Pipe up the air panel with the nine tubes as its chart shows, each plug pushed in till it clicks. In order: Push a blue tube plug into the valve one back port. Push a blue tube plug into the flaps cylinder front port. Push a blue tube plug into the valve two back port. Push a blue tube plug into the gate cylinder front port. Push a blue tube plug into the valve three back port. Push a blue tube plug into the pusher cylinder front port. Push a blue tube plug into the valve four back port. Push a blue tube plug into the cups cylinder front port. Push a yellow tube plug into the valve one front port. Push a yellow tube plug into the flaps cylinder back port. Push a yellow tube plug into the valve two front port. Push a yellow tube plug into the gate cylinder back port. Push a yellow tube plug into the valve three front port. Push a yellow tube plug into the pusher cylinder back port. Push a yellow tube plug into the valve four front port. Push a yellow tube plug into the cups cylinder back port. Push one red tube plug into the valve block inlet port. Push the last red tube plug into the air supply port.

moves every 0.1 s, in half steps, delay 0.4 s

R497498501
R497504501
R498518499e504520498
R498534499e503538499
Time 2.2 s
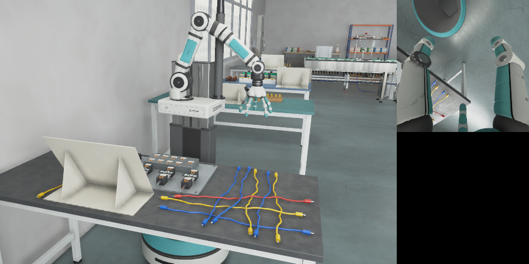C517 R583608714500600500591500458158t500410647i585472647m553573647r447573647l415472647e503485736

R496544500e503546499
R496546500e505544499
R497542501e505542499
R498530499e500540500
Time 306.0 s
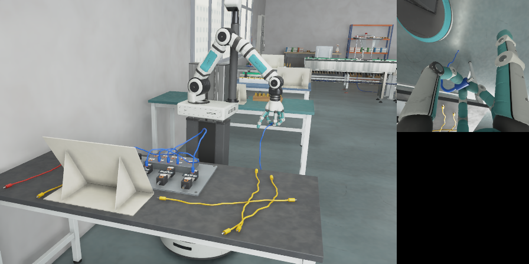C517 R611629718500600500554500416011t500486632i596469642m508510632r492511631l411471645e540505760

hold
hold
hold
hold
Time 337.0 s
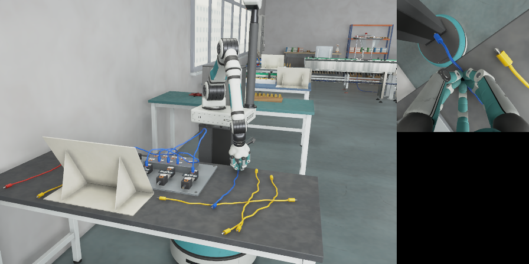C517 R555665647510595531470532410010t500486647i511496647m507510646r492510646l488496647e537519680

R503472511498498503500t500491500i509497500m504506500l491497500
R509466524498498508500
R521476547494496518500
R531492569491494527500
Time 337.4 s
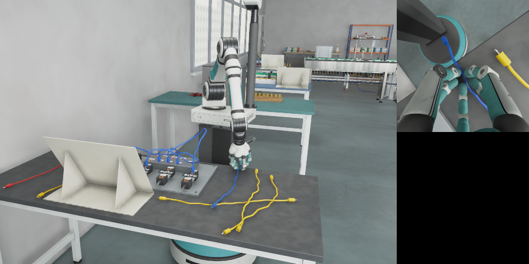C517 R555662647510595531471532410031t500477647i521493646m515520646r487518646l479493646e537517682

R538502578491494532500
R536506577491494532500
R528520563494496522500
R518530545497498512500
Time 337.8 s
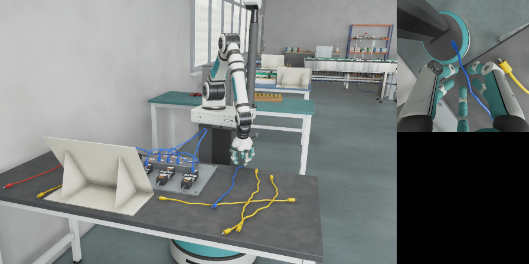C517 R559658656497596527470525408041t500471646i527491647m517523647r484523646l473491646e543511690

R506522525
hold
R497500501
hold
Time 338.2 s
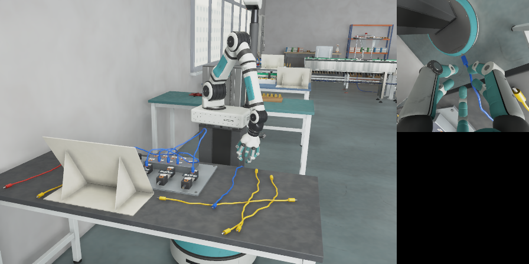C517 R565662669479595522469515406041t500471646i527491647m517523647r484523646l473491646e553511695

hold
hold
hold
hold
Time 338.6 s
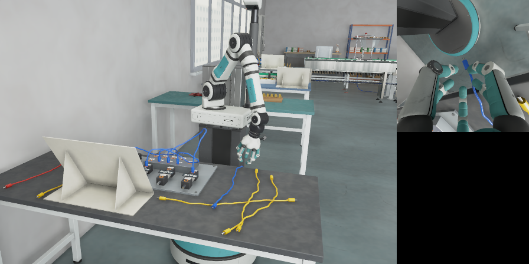C517 R565663670478595522469515406041t500471646i527491647m517523647r484523646l473491646e554512694

R502520508489508498500
R502540513481516496500
R499546513483514497500
R497542510
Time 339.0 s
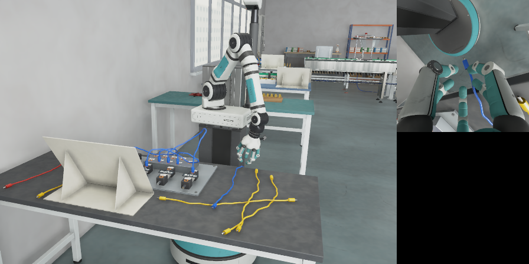C517 R565663670479595522469515406041t500471646i527491647m517523647r484523646l473491646e554512694

R493540508497502498500
R492534507
R494518503
R499504502
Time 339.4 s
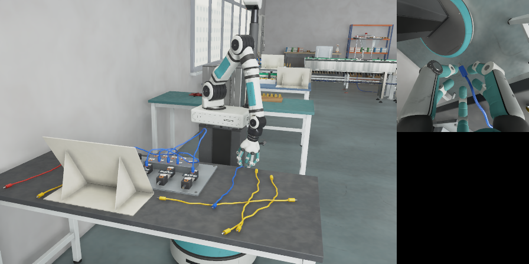C517 R565673672481597514461506408041t500471646i527491647m517523647r484523646l473491646e558516692

hold
hold
Rt500501500i498500500m499499500r500499500l501500500
Rt500505500i495501500m497496500r502497500l504501500
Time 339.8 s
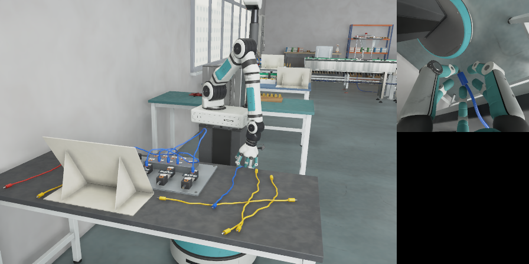C517 R564678673482597513461505408041t500471646i527491647m517523647r484523646l473491646e559519689

hold
Rt500505500i495502500m497496500r503497500l504501500
Rt500505500i495502500m497496500r503496500l504501500
Rt500505500i495502500m497496500l504501500
Rt500505500i495502500m497496500r502496500l504502500
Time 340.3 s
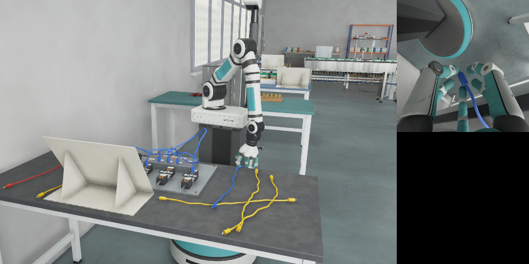C517 R564678673482598513461505408035t500475646i523492647m515520647r485521646l476492646e559519689

Rt500505500i495502500m496496500r503496500l504502500
Rt500505500i495502500m496495500r503496500l504502500
Rt500505500i494502500m499499499r500500499l505501500
Rt500499500i494502499r500501499l505501500
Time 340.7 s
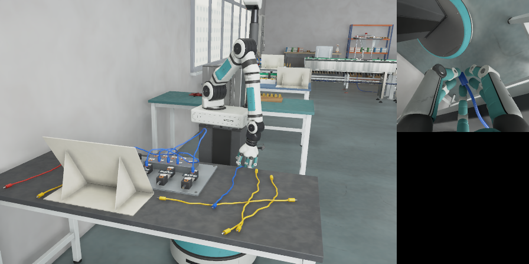C517 R564678673482597513461505408024t500481647i518494647m512516647r488517647l480493646e559519689

Ri494502500l505501500
Rl505502500
Rt500505498i493502496m496495497r504495497l506502496
Rt500515492i481506485m488484488r512484489l519506487
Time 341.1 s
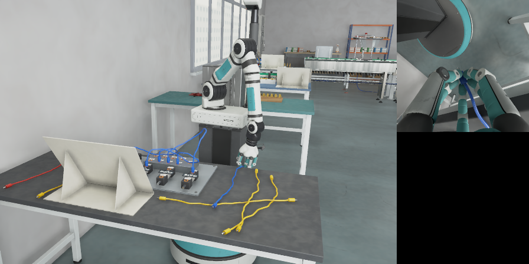C517 R564678673482597513461505408019t500485647i513496647m511514647r488516647l484495647e559519689

Rt500523486i470509474m481475478r518475479l529509476
Rt500521485i468510471m480474476r520474477l531511473
Rt500519487i469510473
Rm482477478l530512474
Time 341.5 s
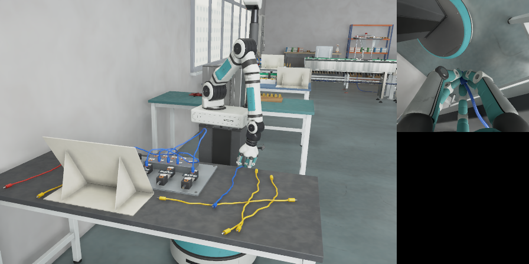C517 R564678673482597513461505408015t500488645i510497647m510512645r489515646l487495646e559519689

Rm482476477r519476478l530511474
Rt500518487
hold
hold
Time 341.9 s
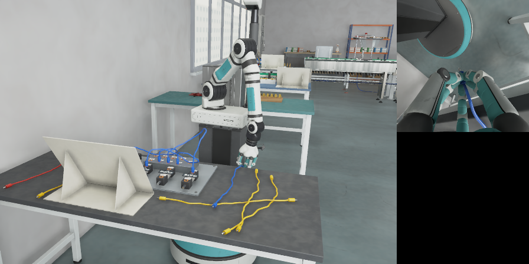C517 R564678673482597513461505408011t500490644i509498646m509510644r488513645l488495646e559519689

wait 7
R497466501
R497430501
R498398499
R496380495
R489376480498500499500
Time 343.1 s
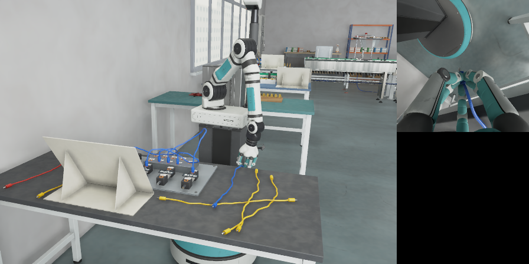C517 R564678673482597513461505408011t500490644i509498646m509510644r488513645l488495646e559519689

R482382459496500495500
R475390439495498493500
R471396427494498490500
R467396421494498490500
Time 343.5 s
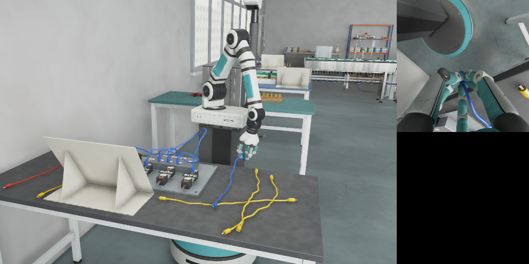C517 R564654671483598513461505408011t500490644i509498646m509510644r488513645l488495646e545502708

R466396420492498490500
R466396420492498490500
R466396420493498492500
R467396418494500494500
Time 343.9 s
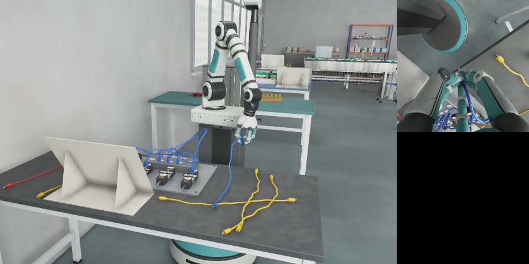C517 R559630658490599508462504408011t500490644i509498646m508510644r488513645l488495646e534496720

R467396418494500494500
R466396420
R466396423497500498500
R467398421
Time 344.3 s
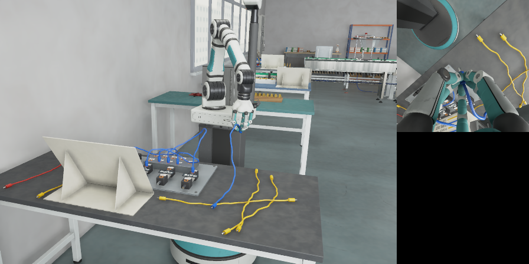C517 R551607639497600503464502407011t500490644i509498646m508510644r488513645l488495646e529495723

R467396421497500501500
R469396422489500498500
R468398424480500498500
R467396425472500500500
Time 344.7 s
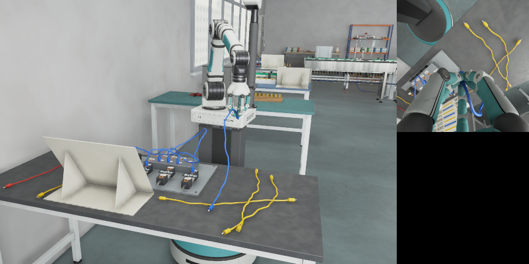C517 R545587623500600500464500407011t500490644i509498646m508510644r488513645l488495646e528496720

R470394429469498501500
R476392446470494499500
R488396477474490501500
R514430548485482503500
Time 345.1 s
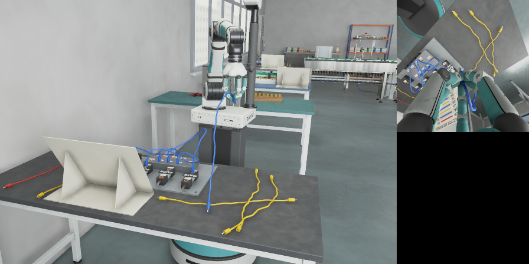C517 R537561603501600491464492407011t500490644i509498646m508510644r488513645l488495646e527498710

R540472614498476503500
R552494646504472505500
R552504649505472503500
R553508644503472502500
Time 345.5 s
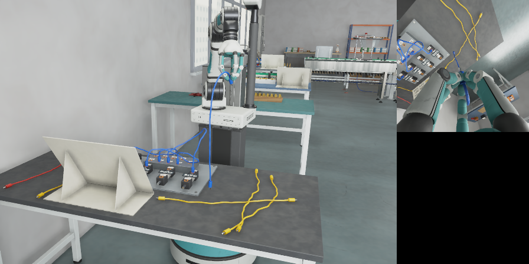C517 R534539594502596472470474408011t500490644i509498646m508510644r488513645l488495646e526497715

R555508632503470502500
R567506592503470502500
R580506549502472501500
R595508535501470503500
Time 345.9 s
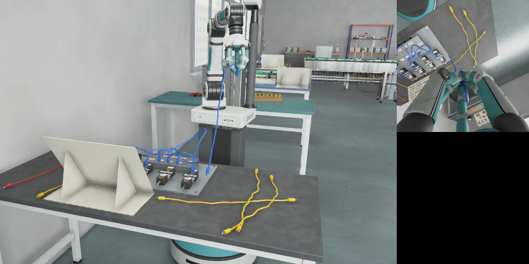C517 R545539624506596474490474404011t500490644i509498646m508510644r488513645l488495646e524493744

R607508544501470503500
R617506561500472500500
R618504571500474500500
R601502568500480500500
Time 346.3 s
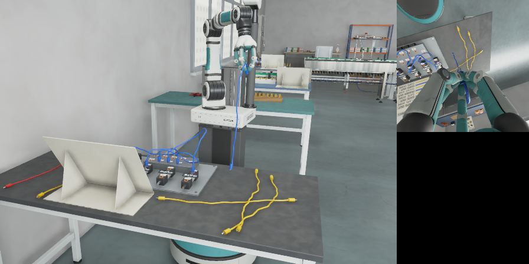C517 R559540641509596475509474404011t500490644i509498646m508510644r488513645l488495646e521494752

R576502556499486497500
R539502532499492497500
R510500511
hold
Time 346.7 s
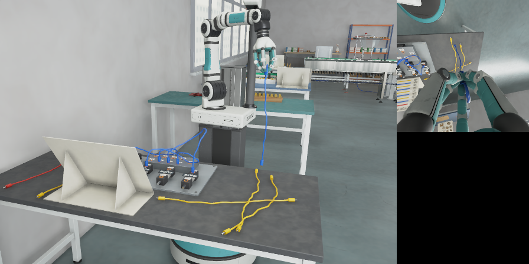C517 R587541655512597477532474409011t500490644i509498646m508510644r488513645l488495646e518494749

hold
hold
hold
hold
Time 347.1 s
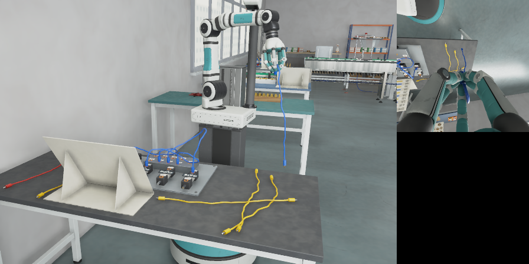C517 R595542661513596477536474411011t500490644i509498646m508510644r488513644l488495646e517494749

R498498499
hold
hold
hold
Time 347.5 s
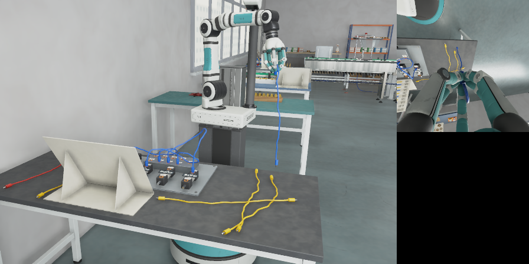C517 R595542661514596477536474410011t500490644i509498646m508510644r488513644l488495646e517494749

hold
hold
hold
hold
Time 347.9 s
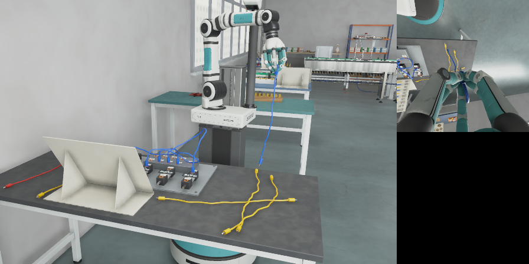C517 R595542660514596477536474410011t500490644i509498646m508510644r488513644l488495646e517494749

hold
hold
hold
hold
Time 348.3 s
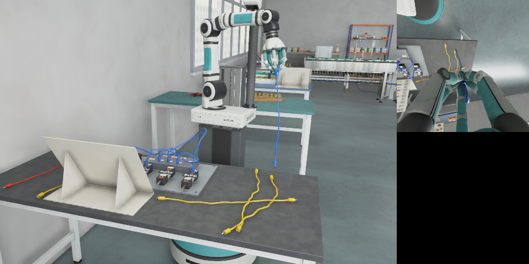C517 R595542660514596477536474410011t500490644i509498646m508510644r488513644l488495646e517494749

hold
hold
hold
hold
